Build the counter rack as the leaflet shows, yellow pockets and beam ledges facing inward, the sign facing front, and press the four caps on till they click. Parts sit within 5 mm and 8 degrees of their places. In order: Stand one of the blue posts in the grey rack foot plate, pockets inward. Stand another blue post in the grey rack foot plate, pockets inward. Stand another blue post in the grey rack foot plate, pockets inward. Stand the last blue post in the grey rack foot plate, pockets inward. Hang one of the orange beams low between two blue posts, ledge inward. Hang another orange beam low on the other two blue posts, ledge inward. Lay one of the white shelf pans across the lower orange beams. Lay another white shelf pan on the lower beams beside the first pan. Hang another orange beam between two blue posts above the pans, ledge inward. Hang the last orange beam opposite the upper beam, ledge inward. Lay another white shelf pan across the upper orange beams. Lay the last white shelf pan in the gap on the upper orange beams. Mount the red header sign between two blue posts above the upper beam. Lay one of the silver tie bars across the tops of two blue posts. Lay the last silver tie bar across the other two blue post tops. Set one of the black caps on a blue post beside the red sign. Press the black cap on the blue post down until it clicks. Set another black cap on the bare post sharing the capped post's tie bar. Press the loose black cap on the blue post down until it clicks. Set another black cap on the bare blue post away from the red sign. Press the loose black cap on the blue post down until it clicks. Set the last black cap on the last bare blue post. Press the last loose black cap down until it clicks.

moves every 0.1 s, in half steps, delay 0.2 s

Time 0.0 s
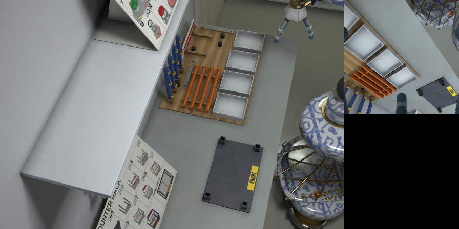C557 R596845571500600500506499400142t500418647i571541647m429541647e651775511

hold
R493502492498510501500t500506500i495497500m505497500
R480504479495524504500t500512500i490494500m510494500
R464506464491540505500t500511500i490494500m510494500
R451508449486554507500t500509499i491495499m509495499
R442508442484564508500t500506500i491495500m509495500
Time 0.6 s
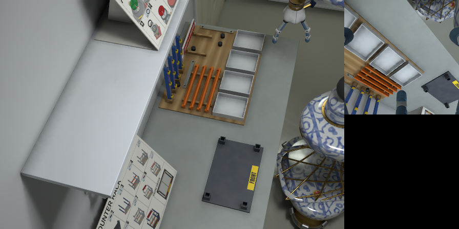C557 R593846568499600497494497400130t500427647i563536647m437536647e651774511

R440508438484568508500t500505500i490495500m510495500
R440508438486568507500t500506500i490494500m510494500
R439506441485568505500t500507500i490494500m510494500
R437506441485568505500t500508500i490494500m510494500
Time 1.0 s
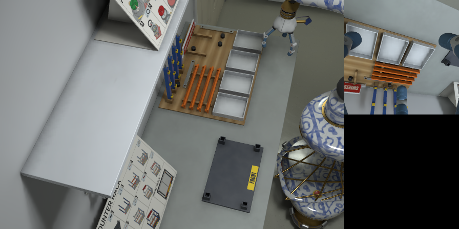C557 R581848555491599489449486415107t500436647i552530647m448530647e649774511

R437508439486568507500t500508500i490494500m510494500
R437508439486568509500t500508500i490494500m510494500
R437508439486568509500t500508500i490494500m510494500
R435510440487566511500t500508500i489494500m511494500
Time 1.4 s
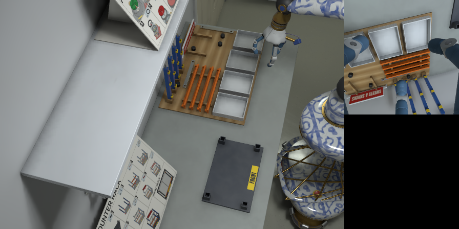C557 R567849542481597487415477453081t500445647i540523647m460523647e648774510

R437512439488566513500t500511500i489494500m511494500
R440516436486566515500t500512500i495497500m505497500
R445520434483566519500t500512500i495497500m505497500
R448524436479564520500t500512500
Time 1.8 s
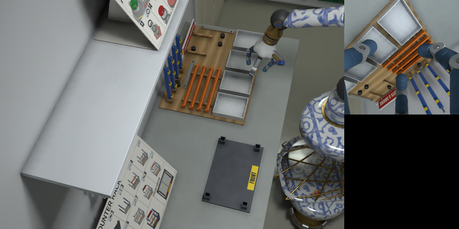C557 R553852529468594491405468503055t500457647i527516647m473516647e648774508

R450528437478562522500t500504499i493496498m507496498
R447536440475560526500t500514495i480488491m520488491
R444540443471556531500t500504500i501500500m499500500
R440540449468552535500t500508498i494496497m506496497
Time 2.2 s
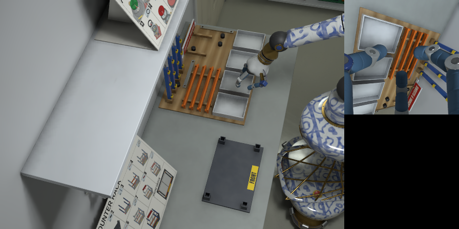C557 R541858515452588498424460550038t500469646i521512646m479512646e647774507

R439540453464548538500t500497502i510506504m490506504
R448536465467536533500
R464524475475522526500
R476516479479514520500t500499501
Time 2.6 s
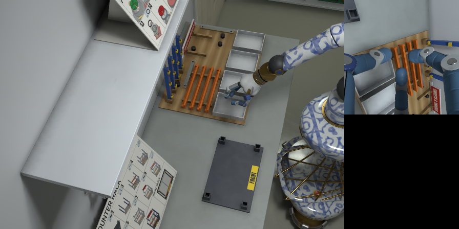C557 R528867505432573500459463583029t500475645i519510645m481510645e639774505

R479512482481512517500
R478514484481512517500
R473520482472516524500
R465524478461520533500e431518514
